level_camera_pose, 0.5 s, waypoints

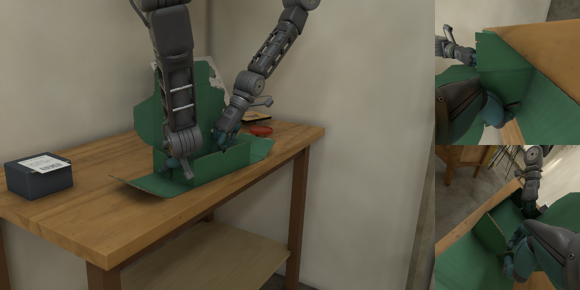R 30 388 1202, -11 98 19, -61 8 -79, 4, tips 13 31 108, 19 56 106, 7 46 59, -10 43 56. L -139 391 1035, -67 60 43, -58 -7 -81, 0, tips 15 -35 123, 20 -47 124, 3 -49 123, -13 -49 121. Base. Camera 419, 0 30 96, 100 -1 0
R508597551489598519439508421004t500500500i500500500m500500500r500500500 L465598509433560543442493419000t500500500i500500500m500500500r500500500 B500500500

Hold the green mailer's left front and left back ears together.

R510587550489598515438505422017t503494499i499512501m499498514r500497510 L465598508430557542444491418000t504468484i498521488m502508495r501505497
